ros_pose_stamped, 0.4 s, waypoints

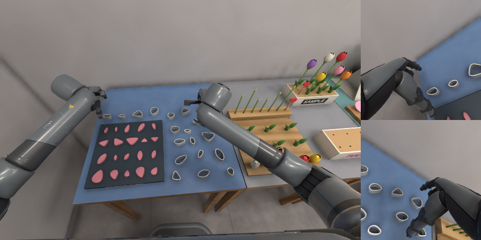R 597 -111 96, 9 2 -100, 99 -9 9, 71, tips 17 -13 122, 29 105 124, 6 44 75, -13 40 67. L 629 340 88, 1 0 -100, -98 -18 -1, 71, tips 17 13 122, 29 -105 124, 6 -44 75, -13 -41 67. Base. Head -2 52. Camera 125 -2 617, 61 -2 -79, -3 -100 0
right_pose: {position: {x: 0.5970, y: -0.1110, z: 0.0955}, orientation: {x: 0.736, y: 0.676, z: 0.041, w: 0.022}}
right_gripper: {position: 0.0709}
right_thumb: {thumb_x: 0.0168, thumb_y: -0.0129, thumb_z: 0.1219}
right_index: {index_x: 0.0290, index_y: 0.1049, index_z: 0.1235}
right_middle: {middle_x: 0.0056, middle_y: 0.0440, middle_z: 0.0752}
right_ring: {ring_x: -0.0131, ring_y: 0.0402, ring_z: 0.0669}
left_pose: {position: {x: 0.6292, y: 0.3400, z: 0.0881}, orientation: {x: -0.767, y: 0.641, z: -0.003, w: 0.003}}
left_gripper: {position: 0.0709}
left_thumb: {thumb_x: 0.0169, thumb_y: 0.0130, thumb_z: 0.1219}
left_index: {index_x: 0.0290, index_y: -0.1050, index_z: 0.1235}
left_middle: {middle_x: 0.0056, middle_y: -0.0440, middle_z: 0.0752}
left_ring: {ring_x: -0.0131, ring_y: -0.0407, ring_z: 0.0670}
base: {forward: 0.0000, left: 0.0000, turn_left: 0.000}
head: {pan: -0.030, tilt: 0.909}

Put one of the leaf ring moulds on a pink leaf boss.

right_pose: {position: {x: 0.5817, y: -0.0988, z: 0.0824}, orientation: {x: 0.727, y: 0.686, z: 0.001, w: 0.001}}
right_gripper: {position: 0.0708}
right_thumb: {thumb_x: 0.0168, thumb_y: -0.0127, thumb_z: 0.1219}
right_index: {index_x: 0.0291, index_y: 0.1050, index_z: 0.1235}
right_middle: {middle_x: 0.0056, middle_y: 0.0440, middle_z: 0.0751}
right_ring: {ring_x: -0.0130, ring_y: 0.0402, ring_z: 0.0668}
left_pose: {position: {x: 0.6291, y: 0.3397, z: 0.0882}, orientation: {x: -0.767, y: 0.641, z: -0.003, w: 0.003}}
left_gripper: {position: 0.0708}
left_thumb: {thumb_x: 0.0168, thumb_y: 0.0126, thumb_z: 0.1220}
left_index: {index_x: 0.0291, index_y: -0.1050, index_z: 0.1235}
left_middle: {middle_x: 0.0056, middle_y: -0.0440, middle_z: 0.0751}
left_ring: {ring_x: -0.0130, ring_y: -0.0407, ring_z: 0.0669}
head: {pan: -0.033, tilt: 0.908}
